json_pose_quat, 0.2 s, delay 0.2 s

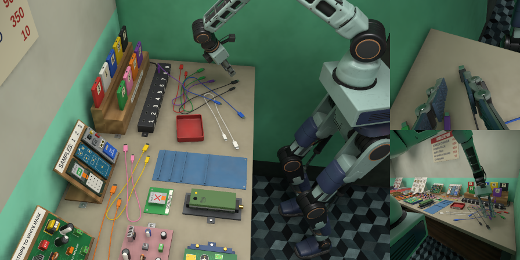R 393 -320 77, -48 -24 -84, -33 94 -8, 31. Base. Camera 774 960 1044, -13 -69 -71, -98 18 0
{"arm": {"position": [0.393, -0.320, 0.077], "rotation": [0.267, 0.148, -0.948, 0.086], "gripper": 0.031}, "base": [0.000, 0.000, 0.000]}

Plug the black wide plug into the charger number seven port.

{"arm": {"position": [0.373, -0.316, 0.045], "rotation": [0.337, 0.166, -0.925, 0.065]}}
